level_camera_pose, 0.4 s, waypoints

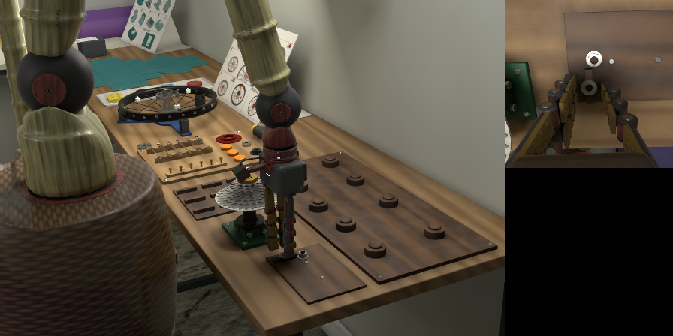R 25 642 1170, 0 100 0, 41 0 -91, 31. Camera 1487, -2 38 92, 100 6 0
R506661542500600500541500409031

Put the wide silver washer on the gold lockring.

R506663543
